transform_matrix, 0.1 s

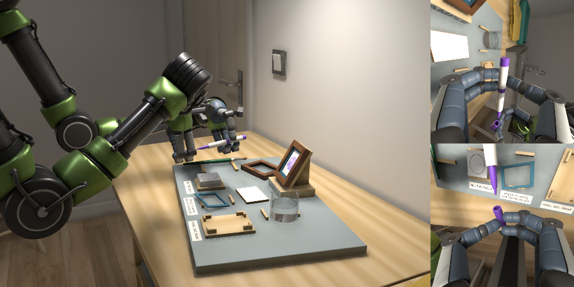R 461 85 992, 3 23 -97, 24 -95 -22, 1, tips 0 -11 129, 12 9 130, -12 5 128. L 597 105 1009, 23 -88 -42, -1 -43 90, 6, tips 0 12 128, 12 -11 130, -12 -11 130. Base. Camera 384 -812 1310, 17 94 -30, 98 -18 -2
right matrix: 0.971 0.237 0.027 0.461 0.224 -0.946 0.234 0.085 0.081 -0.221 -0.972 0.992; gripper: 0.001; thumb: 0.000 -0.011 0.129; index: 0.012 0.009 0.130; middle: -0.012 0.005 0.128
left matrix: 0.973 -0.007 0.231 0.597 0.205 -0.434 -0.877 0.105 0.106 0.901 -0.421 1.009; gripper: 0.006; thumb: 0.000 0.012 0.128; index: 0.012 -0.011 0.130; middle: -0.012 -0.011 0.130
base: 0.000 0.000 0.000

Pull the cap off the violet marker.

right matrix: 0.973 0.232 0.006 0.461 0.225 -0.948 0.227 0.086 0.059 -0.219 -0.974 0.992; gripper: 0.000; thumb: 0.000 -0.008 0.128; index: 0.012 0.004 0.127
left matrix: 0.974 -0.001 0.228 0.596 0.205 -0.432 -0.878 0.106 0.100 0.902 -0.421 1.008; gripper: 0.000; thumb: 0.000 0.001 0.123; index: 0.012 -0.001 0.125; middle: -0.012 0.000 0.122
